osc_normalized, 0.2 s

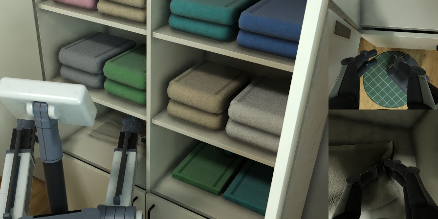R 606 -437 882, 29 -58 -76, -68 -68 26, 3, tips 0 -10 144, 12 10 145, -12 11 146. L 576 52 947, 26 -26 -93, -71 -71 0, 26, tips 0 22 145, 12 -21 147, -12 -21 147. Camera -979 -85 2026, 84 -20 -51, -21 -98 2

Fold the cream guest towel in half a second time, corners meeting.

[0.004, 0.005, 0.027, 0.000, 0.000, 0.000, 1.00, 0.000, 0.000, 0.000, 0.000, 0.000, 0.000, 0.000, 0.000, 0.000, 0.000, 0.000, 0.000, 0.000, 0.000, 0.000, 0.58, 0.000, 0.000, 0.000, 0.000, 0.000, 0.000, 0.000, 0.000, 0.000]
